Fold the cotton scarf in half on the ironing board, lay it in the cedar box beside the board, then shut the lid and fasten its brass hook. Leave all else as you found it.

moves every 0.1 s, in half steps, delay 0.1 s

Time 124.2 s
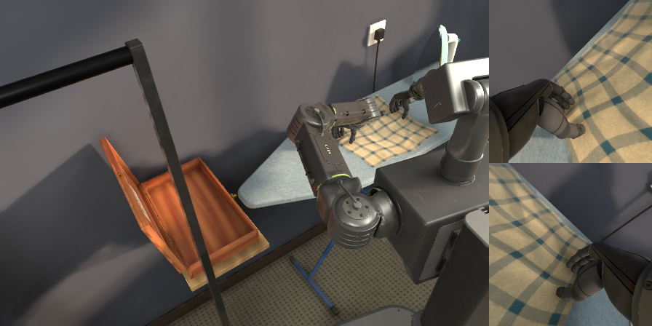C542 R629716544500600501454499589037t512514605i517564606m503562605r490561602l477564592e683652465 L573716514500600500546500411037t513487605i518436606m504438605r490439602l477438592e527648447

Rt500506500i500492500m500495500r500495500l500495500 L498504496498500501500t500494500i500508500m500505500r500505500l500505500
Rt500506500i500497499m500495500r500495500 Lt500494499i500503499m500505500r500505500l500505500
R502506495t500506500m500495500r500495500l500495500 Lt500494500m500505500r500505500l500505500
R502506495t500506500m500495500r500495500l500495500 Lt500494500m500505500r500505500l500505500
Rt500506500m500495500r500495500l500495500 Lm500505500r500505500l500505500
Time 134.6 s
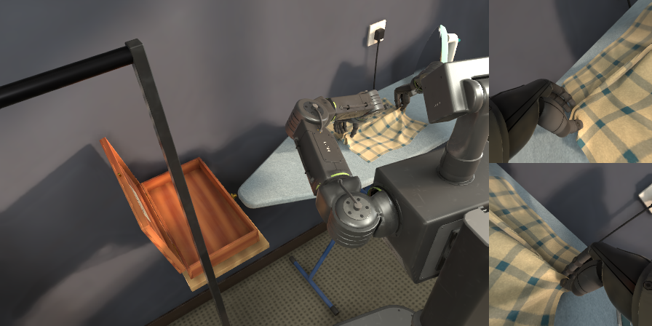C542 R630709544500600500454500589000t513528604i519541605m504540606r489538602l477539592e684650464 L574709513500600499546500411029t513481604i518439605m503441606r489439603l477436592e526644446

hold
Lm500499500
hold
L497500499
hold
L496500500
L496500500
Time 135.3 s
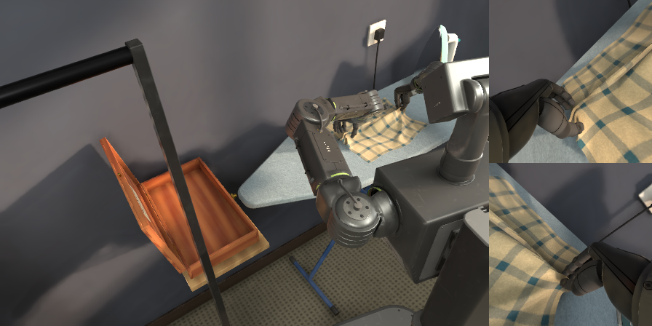C542 R630709544500600500454500589000t513528604i519541605m504540606r489538602l477539592e684650464 L573710513500600499546500411033t513483604i518438605m504438605r489438602l477435592e526644446

L496500502
L496500502
hold
L496500502502500499500
L496502502
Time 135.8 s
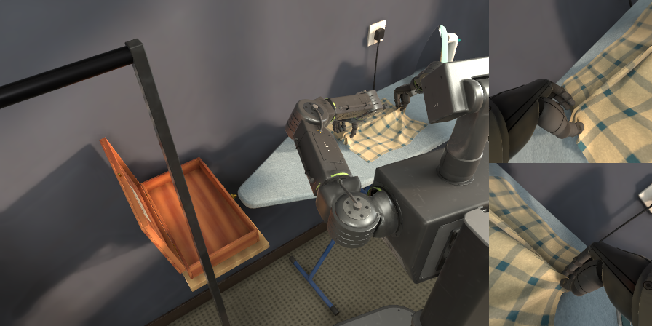C542 R630709544500600500454500589000t513528604i519541605m504540606r489538602l477539592e684650464 L573710514500600499546500411033t513483604i518438605m504438605r489438602l477435592e526645446

L496506502
L497514499
L499528498
L499534498
L499532498
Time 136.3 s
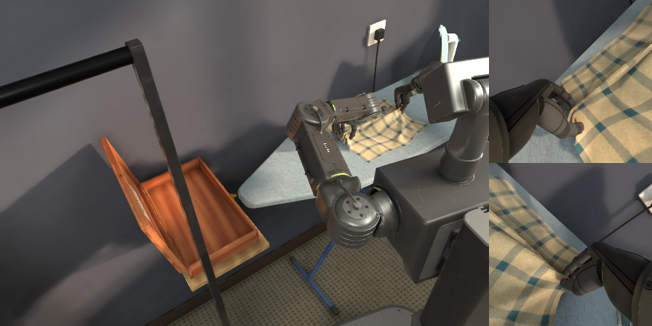C542 R630709544500600500454500589000t513528604i519541605m504540606r489538602l477539592e684650464 L573713514500600500546500411033t513483604i518438605m504438605r489438602l477435592e526646447

L498522496
hold
L498504496
hold
Lt499501500
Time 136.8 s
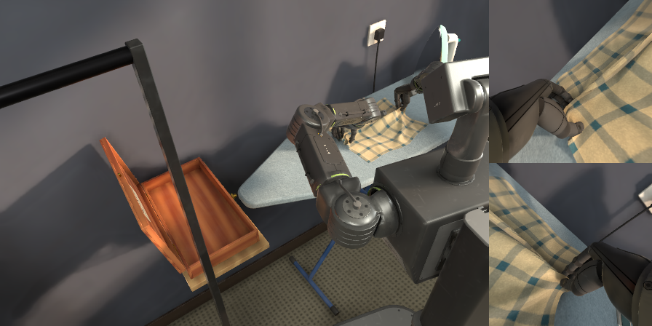C542 R630709544500600500454500589000t513528604i519541605m504540606r489538602l477539592e684650464 L573717514500600500546500411033t513483604i518438605m504438605r489438602l477435592e527649447

hold
Lt499498500i500502500m500502500r500503500l500501500
Lt500496500i500504500m500504500r500506500l500503500
hold
Lt500496500i500505500m500504500r500506500l500503500
Lt500496500i500505500m500504500r500506500l500504500
Lt500496500m500504500r500506500
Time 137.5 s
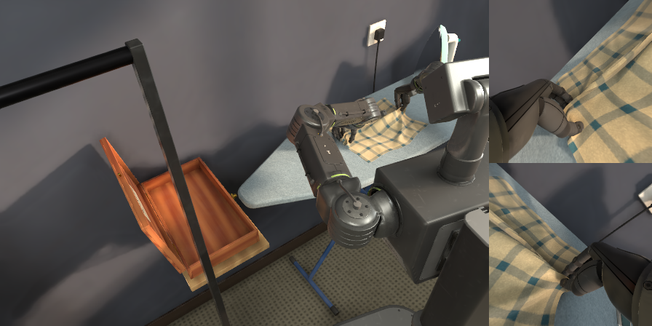C542 R630709544500600500454500589000t513528604i519541605m504540606r489538602l477539592e684650464 L573717514500600500546500411028t513482604i518442605m504442605r489445602l477439592e527649447

Lt500495500i500505500m500504500r500506500l500504500
Lt500494500i500505500m500504500r500506500l500505500
Li500505500m500504500r500506500l500505500
Lt500498500i500506500m500504501r500506500l500506500
Li500506500m500504500r500506500l500506500
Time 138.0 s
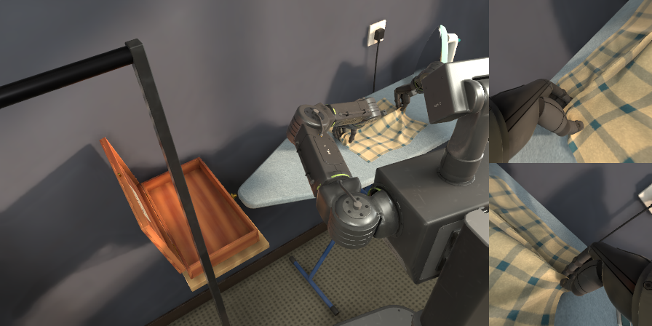C542 R630709544500600500454500589000t513528604i519541605m504540606r489538602l477539592e684650464 L573716514500600500546500411020t513481605i518448606m504448605r489454603l477446592e527649447

Li500506500m500505500r500506499l500506500
Li500507500m500506500r500505499l500506500
Li499507499m500505500l500506500
Li499508498m500505500r500502500l500506499
Li499504499m500506500l500506499
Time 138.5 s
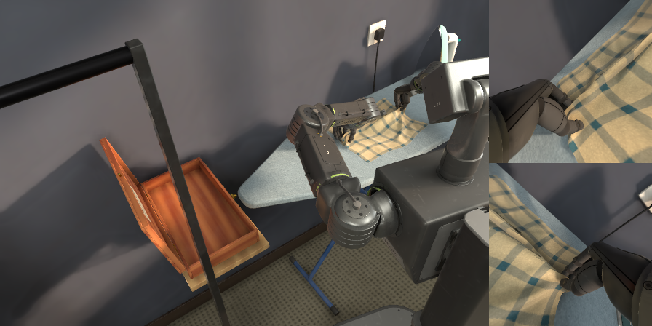C542 R629709544500600500454500589000t513528604i519541605m504540606r489538602l477539592e684650464 L573716515500600500546500411013t513481605i518455606m504455606r489461602l476455592e527649447

Lm500505500
Lt500496500
Lt500489498i500504499m500501499
Lt501484496i500507497m500502498
Lt501481495i499509496m500503498
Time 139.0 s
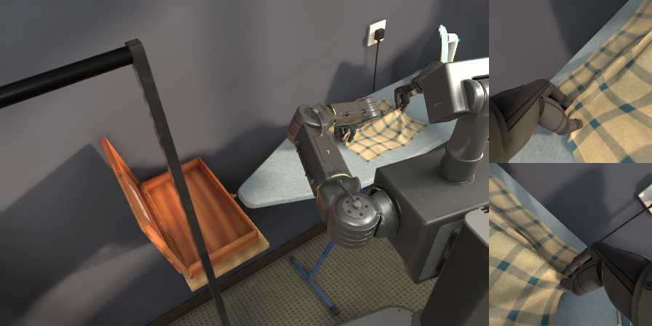C542 R630709544500600500454500589000t513528604i519541605m504540606r489538602l477539592e684650464 L573716514500600500546500411007t513479605i517458605m504460605r489462602l476460591e527649447

hold
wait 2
L496500497
L496494497
L496486497
L498472496
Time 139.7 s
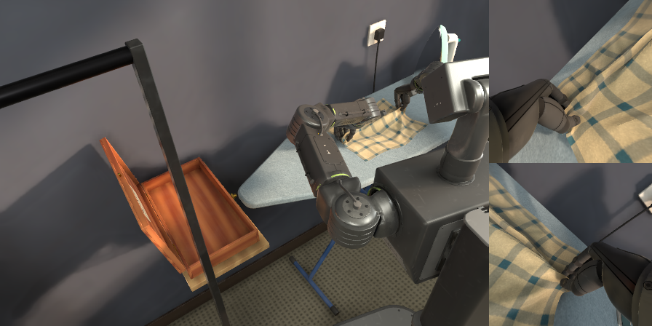C542 R630709544500600500454500589000t513528604i519541605m504540606r489538602l477539592e684650464 L573716514500600500546500411000t512471604i516460604m503461604r489462602l476460591e527649447

L498460496
L499458498
L499468498e503478496
L499482498e504488498
L499490498
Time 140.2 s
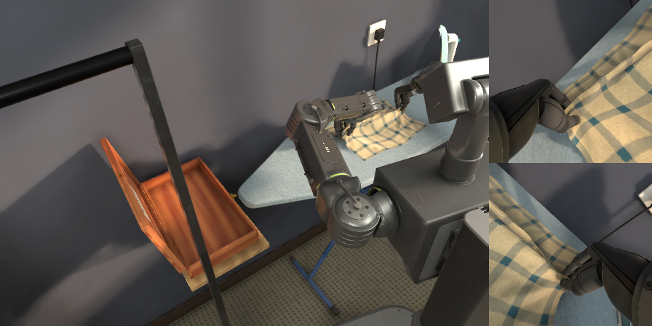C542 R630709544500600500454500589000t513528604i519541605m504540606r489538602l477539592e684650464 L573710514500600500546500411000t512471604i516460605m503461604r489462602l476460591e526646446

hold
hold
hold
R503486489e504490495 L502488487
R509472479 L509474477e502472495
R518446461 L518448461e508442489
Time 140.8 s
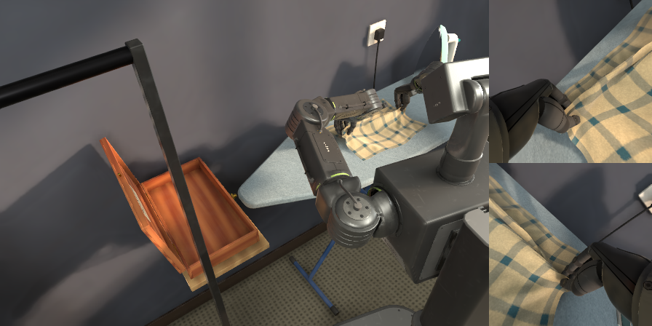C542 R630709543500600500454500589000t513528604i519541605m504540606r489538602l477539592e684650464 L573709514500600500546500411000t512471604i516460605m503461604r489462602l476460591e526644446

R525426444 L526426446e515414481
R530410437 L532412436e519400472
R532404436 L531406434e523398466
R528408440 L528408440e521408462
R522412448 L522412448e521420462
